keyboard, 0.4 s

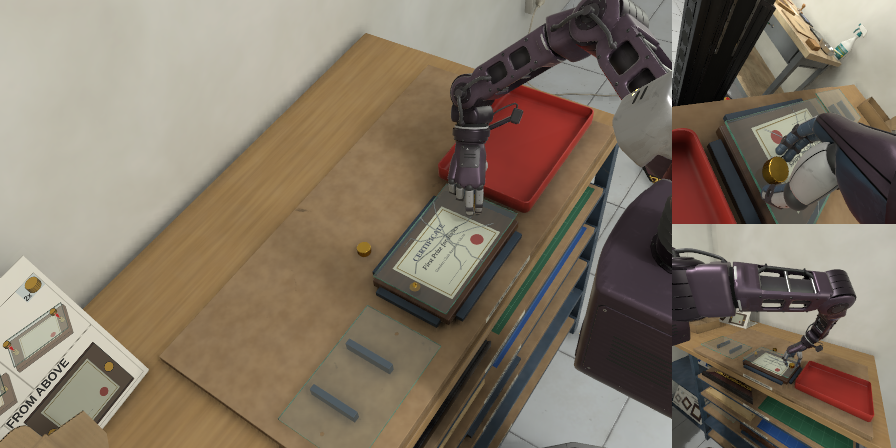R 109 1017 853, 0 100 0, -20 0 -98, 34, tips 12 16 105, 19 63 105, 6 63 105, -8 34 56, -18 33 50. Base. Camera 1089, -12 77 63, 99 15 0

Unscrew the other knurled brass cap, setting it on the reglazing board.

> d1 w1 e44 x1
